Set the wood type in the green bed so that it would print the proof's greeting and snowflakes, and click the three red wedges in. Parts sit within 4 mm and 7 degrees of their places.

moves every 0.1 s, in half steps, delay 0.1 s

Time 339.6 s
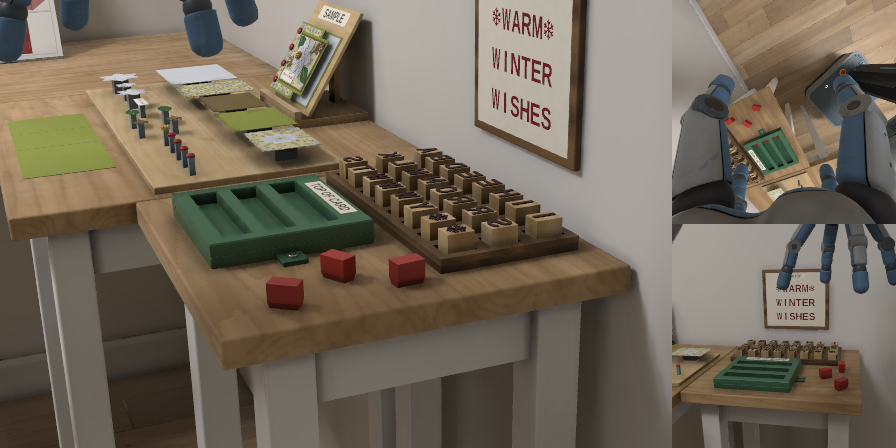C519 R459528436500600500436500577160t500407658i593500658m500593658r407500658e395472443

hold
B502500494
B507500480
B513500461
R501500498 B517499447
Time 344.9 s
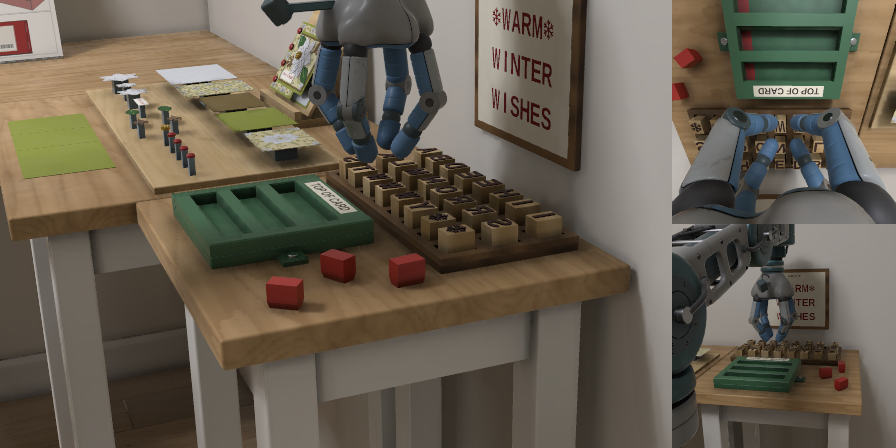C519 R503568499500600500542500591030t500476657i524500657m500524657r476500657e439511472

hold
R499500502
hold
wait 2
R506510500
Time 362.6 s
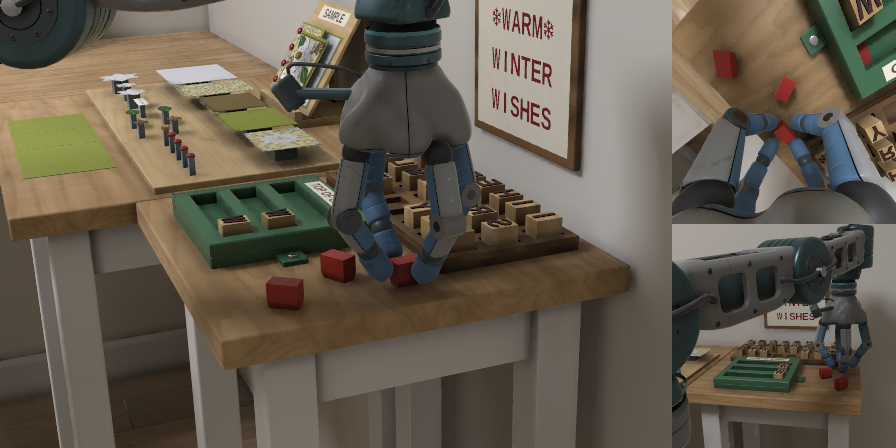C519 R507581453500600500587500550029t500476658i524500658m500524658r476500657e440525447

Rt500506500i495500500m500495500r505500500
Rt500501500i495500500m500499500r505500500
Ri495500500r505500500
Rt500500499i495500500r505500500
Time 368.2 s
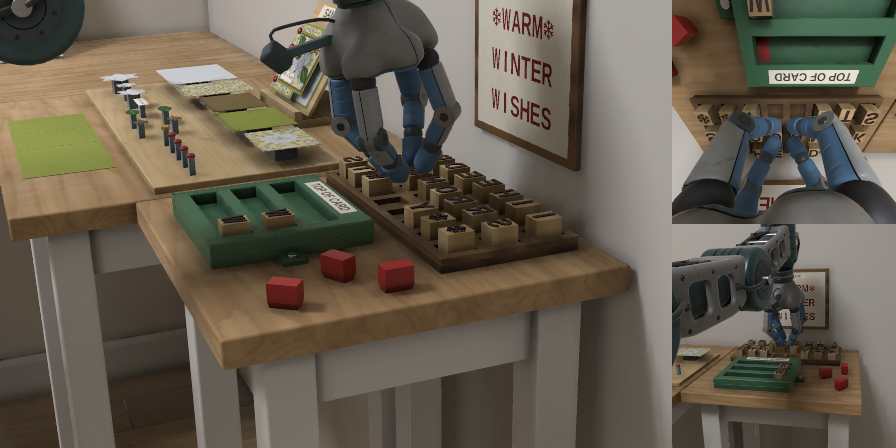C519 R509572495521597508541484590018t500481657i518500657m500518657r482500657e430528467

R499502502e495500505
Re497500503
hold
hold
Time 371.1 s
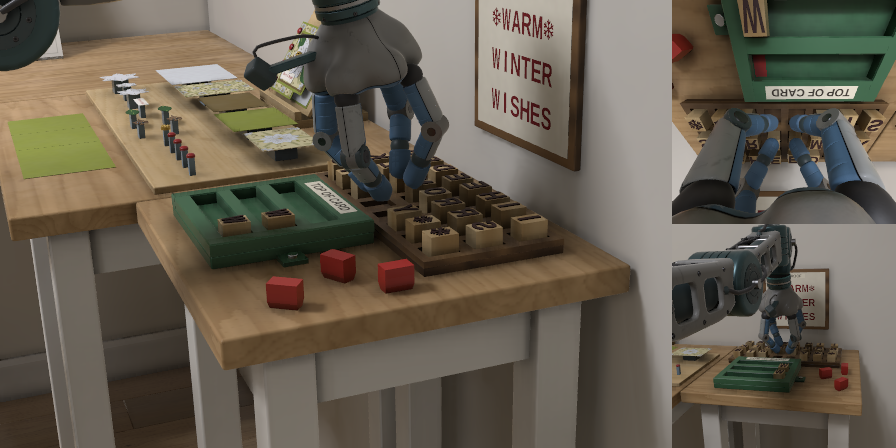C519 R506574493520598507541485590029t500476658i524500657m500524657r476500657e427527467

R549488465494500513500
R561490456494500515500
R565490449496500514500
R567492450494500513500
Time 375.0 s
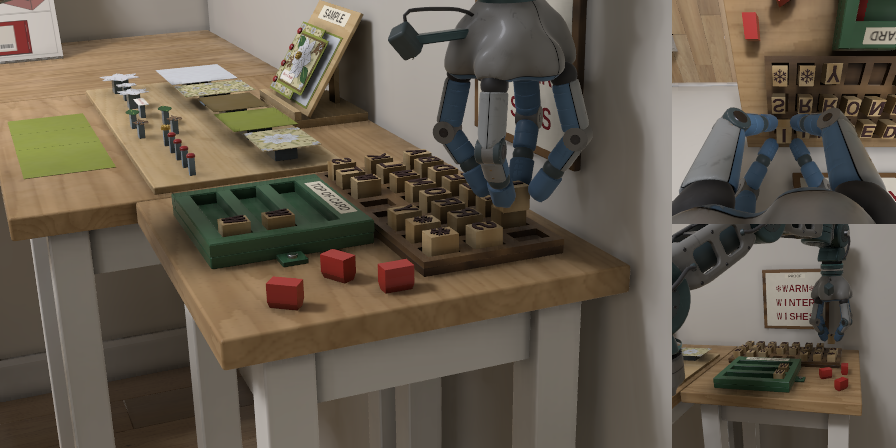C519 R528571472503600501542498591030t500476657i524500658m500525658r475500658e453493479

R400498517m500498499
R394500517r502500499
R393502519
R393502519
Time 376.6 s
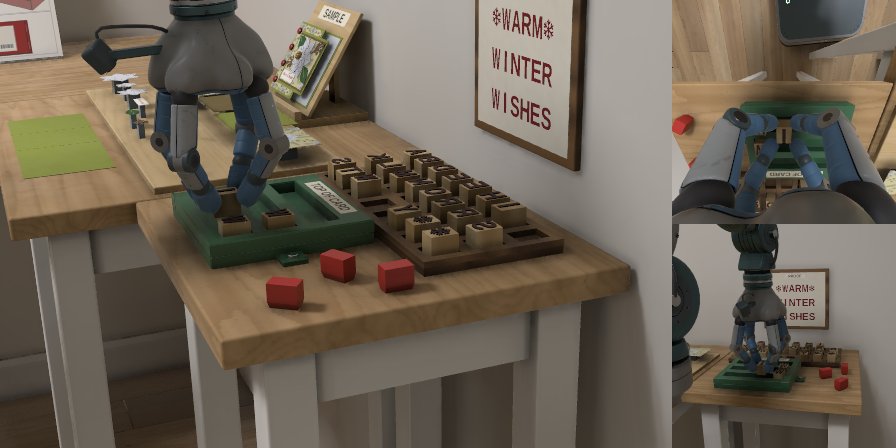C519 R466574483503600501542498591030t500476658i524500657m500524658r476500657e406466480

hold
Rm500499499
hold
hold
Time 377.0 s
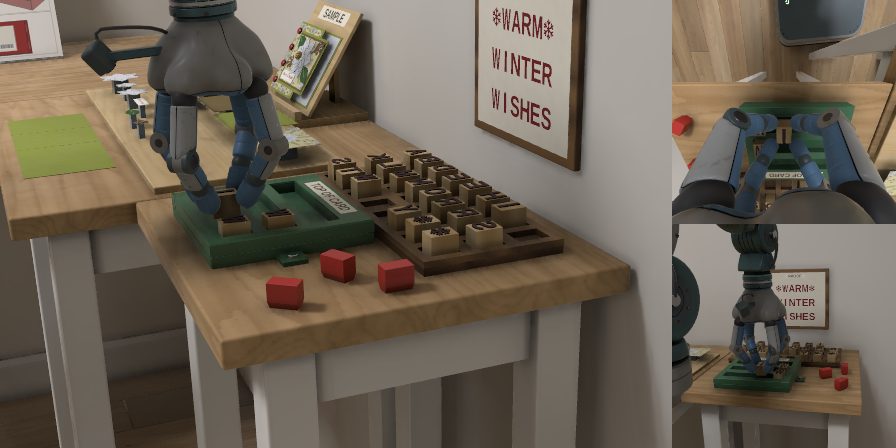C519 R466574483503600501542498591030t500476658i524500657m500524657r476500657e406466480

R500502500500498500500
R501506498
R501510498500498500500
R500510500
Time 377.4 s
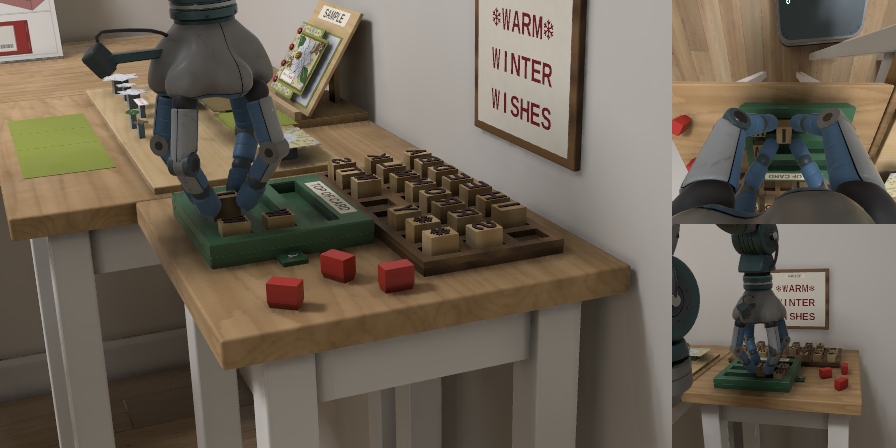C519 R466575483503600501541498591030t500476658i524500657m500524657r476500657e407466480

R500510500
R500508500
Rm500499500
Rt500502499
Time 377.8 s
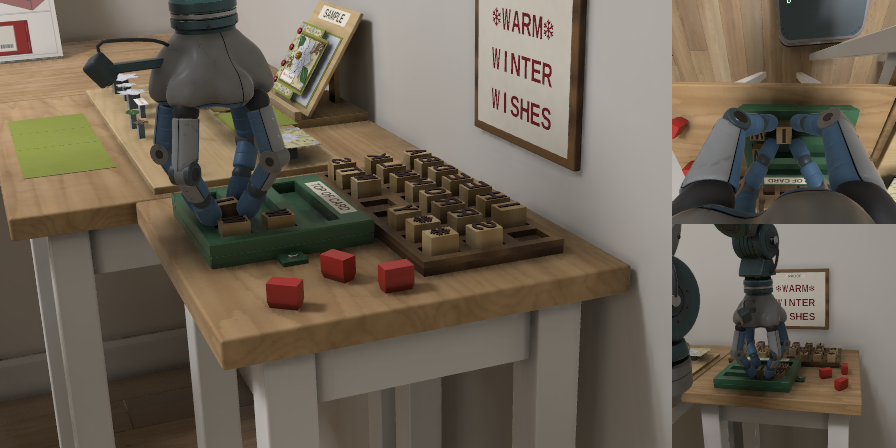C519 R466577483503600501541498591030t500476658i525500658m500524657r476500657e409466480

hold
Ri498500499
hold
Rt500497499i501500499m500502500r497500499
Ri502500499m500503500
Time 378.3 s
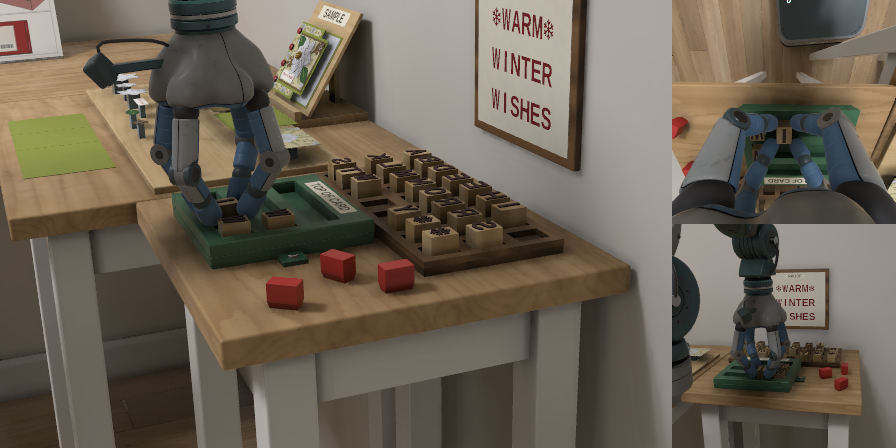C519 R466577483503600501541498591029t500476657i525500657m500524657r476500657e408466480

Rt500497500m500503500r496500500
Ri502500500r498500501
Rt500499501
Ri501500501
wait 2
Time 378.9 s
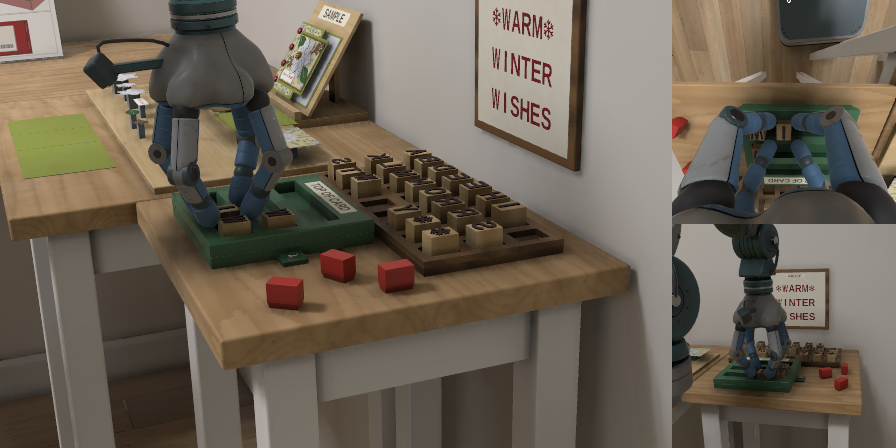C519 R466577483503600501541498591036t500472657i528500657m500527657r472500658e408466480

R500494500
R500480500
R509472498
R527474493
R549482486t500503499i494500498m500495498r506500498
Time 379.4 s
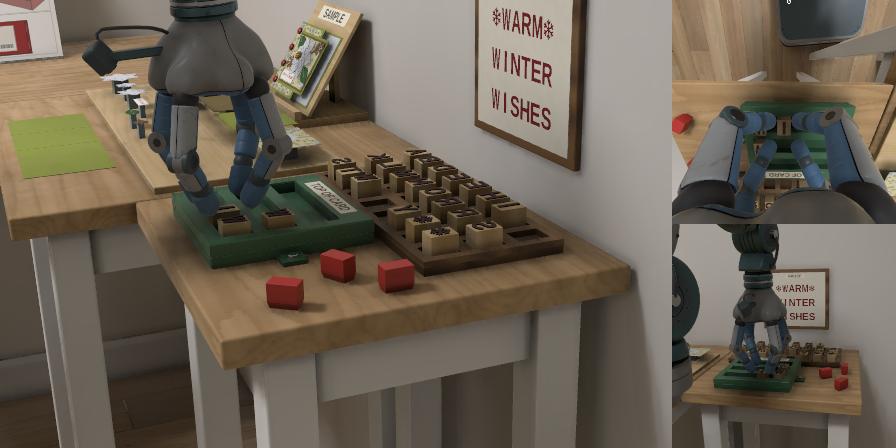C519 R468573482503600501541498591036t500472657i528500658m500527657r472500658e407466480

R567490483499502502500t500513494i479500490m500479490r521500490
R580496478t500506498i491500497m500491497r510500497
R592500475t500515493i478500488m500478488r522500488
R598500472500500500500t500498502i502500502m500503502r498500502
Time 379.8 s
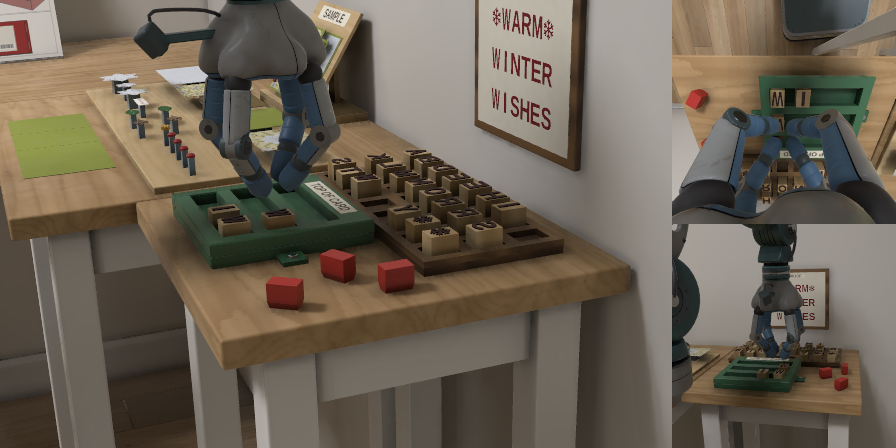C519 R483571478502600501542499591015t500481654i515500652m500515652r486500652e422470479

R600500473498500501500t500507497i489500495m500489495r510500495
R600500473t500490505i514500507m500513507r486500507
R600500473
R596500474501502498500
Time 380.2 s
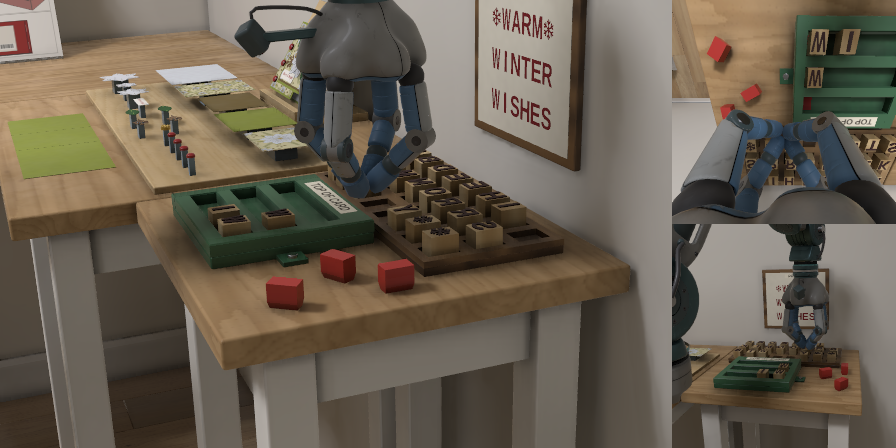C519 R505570472500600500542500591014t500482654i514500653m500515654r486500653e440480477

R587500476
R571500482498502499500
R551500489
R533502492
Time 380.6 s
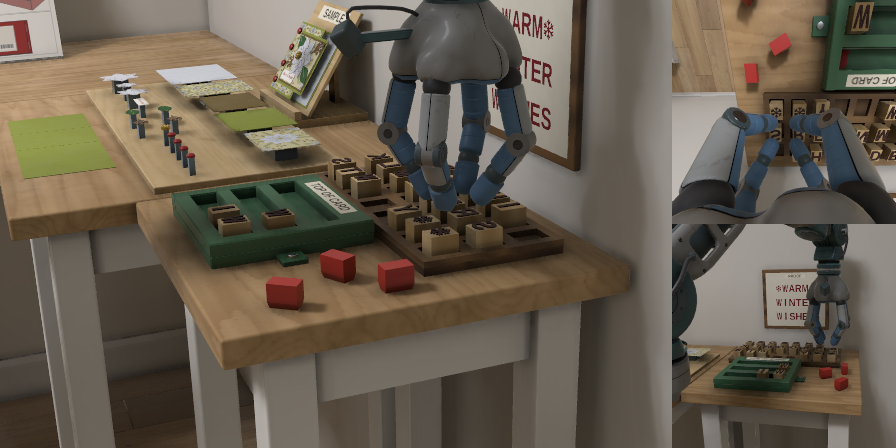C519 R522571468499600500543500590029t500476657i524500657m500524657r476500657e453493476

R518502494
R509504498
hold
R502500501
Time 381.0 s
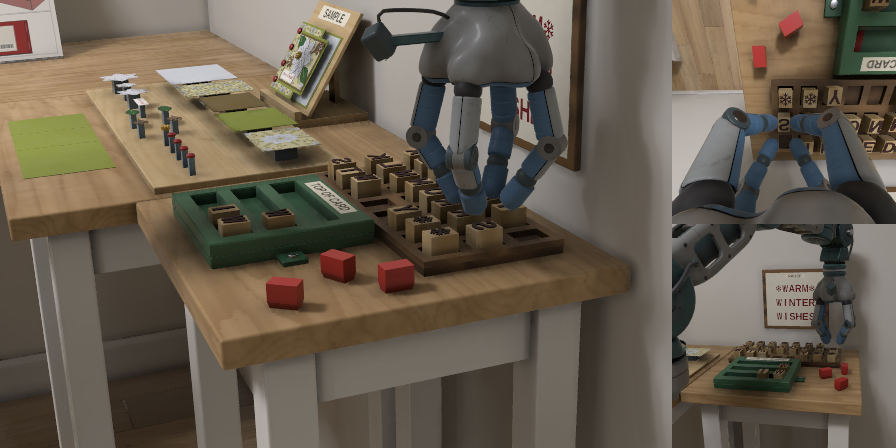C519 R525572467500600500543500590029t500476657i524500657m500524658r476500657e454496476

hold
hold
hold
R500512500
R500526500500498500500
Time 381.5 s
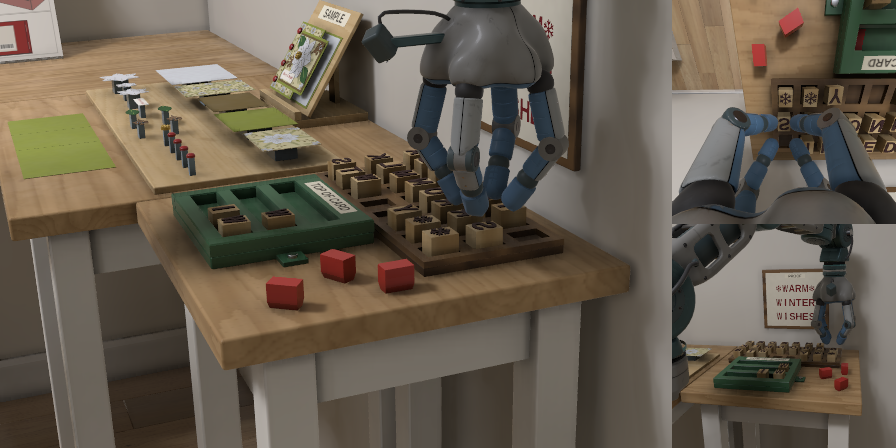C519 R525572467500600500543500590029t500476657i524500657m500524658r476500657e455496476

R502530501
R500526500
R500520500
R500512500
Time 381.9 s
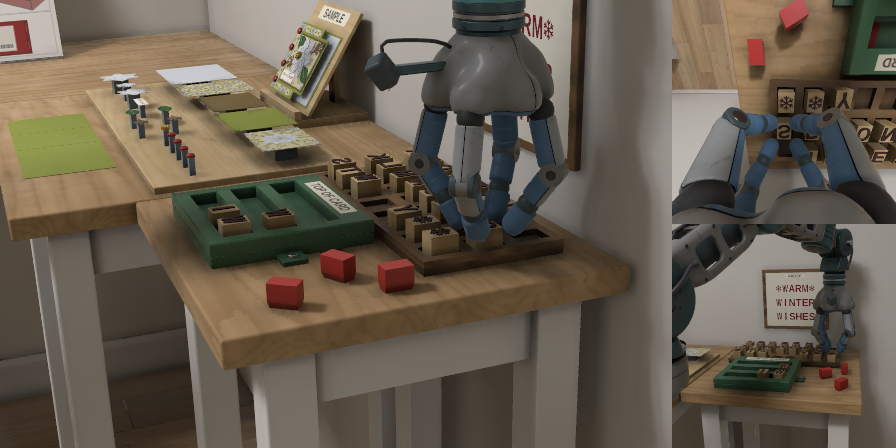C519 R525578467500600500542500591030t500475657i525500657m500524658r476500657e455498476

R500506500
Rt500501500
Ri499500500
hold
R500498500t500501500i498500500
R500484500
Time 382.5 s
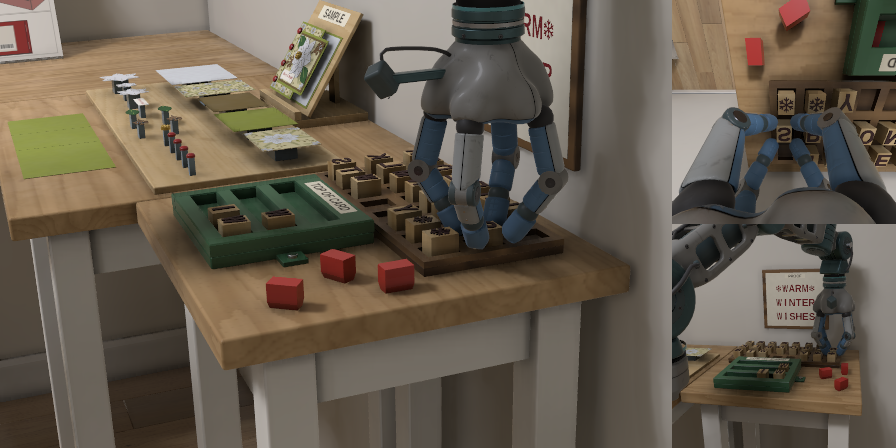C519 R525579467500600500542500591030t500475657i525500658m500524658r476500657e456498476

R498468499
R491462504i498500499
R479468509t500502500
R458478518
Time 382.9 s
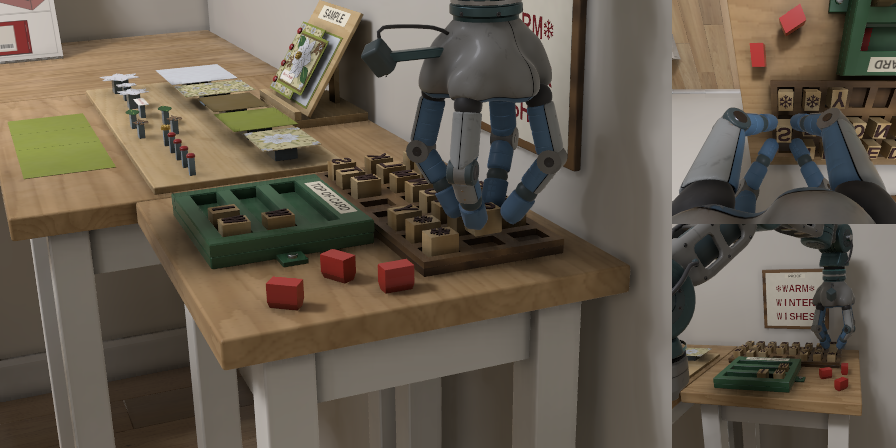C519 R524573467500600500542500591030t500475658i525500658m500524658r476500657e453494476

R435488526i498500499
R419494532
R412498535
R408500535t500501499
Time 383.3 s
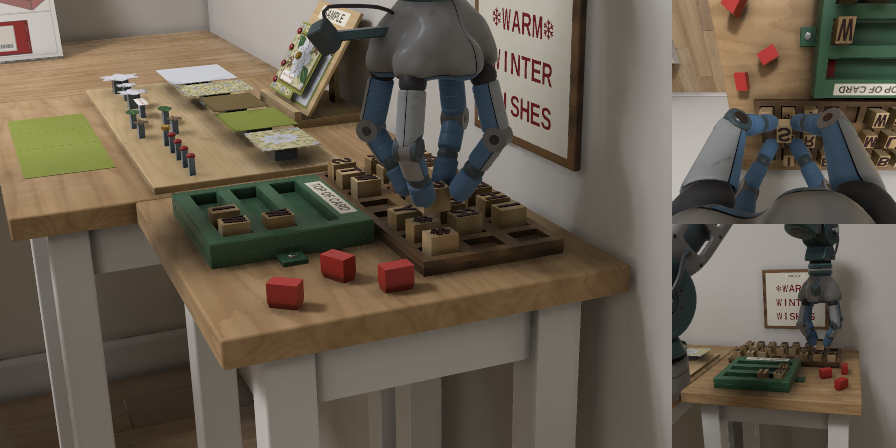C519 R510570473501600499542500591030t500476658i525500658m500525658r476500658e439479479

R405500537
R407500537i497500499
R407500537
R407500537
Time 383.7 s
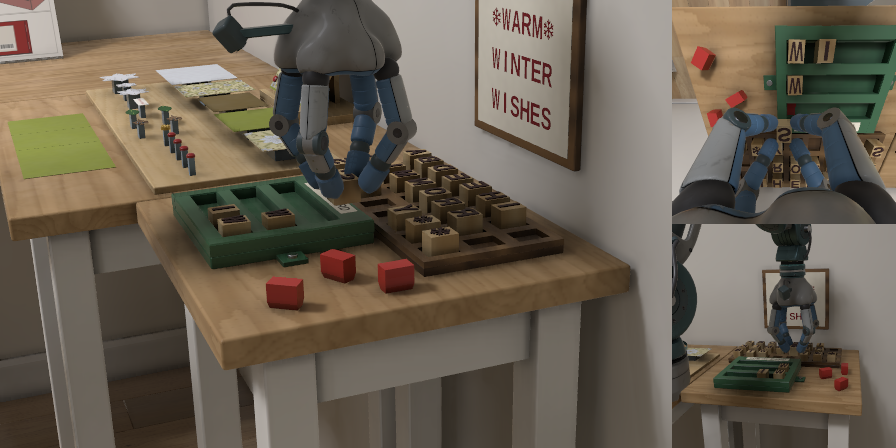C519 R490570481501600499542500591030t500476658i525500658m500525658r476500658e423470482

R408500535
R417504534
R428506530
R444510522
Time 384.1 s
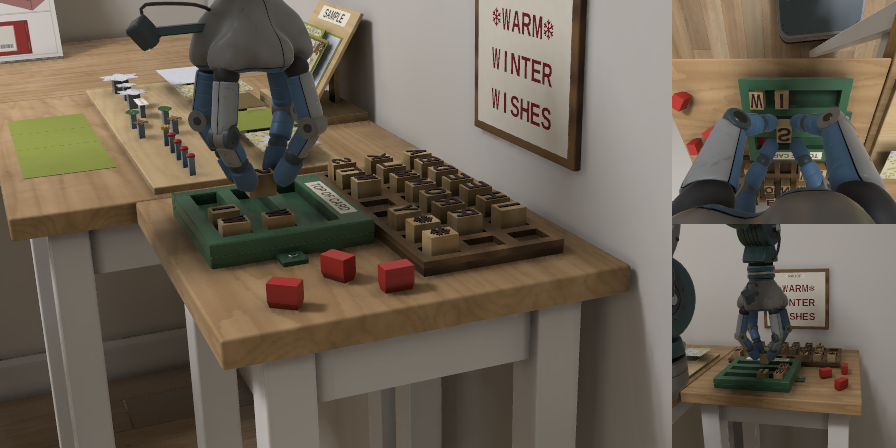C519 R471571489501600499542500591030t500476658i525500658m500525658r476500658e408466484

R461512514
R477512508
R490512506
hold
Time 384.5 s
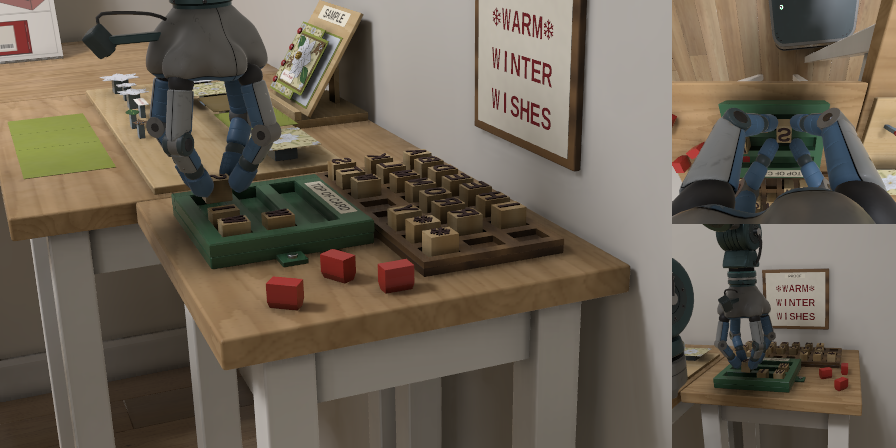C519 R463573491500600500542500591030t500476658i525500658m500525658r476500658e405466485

R500504500
Ri497500498
hold
R500500500r501500500
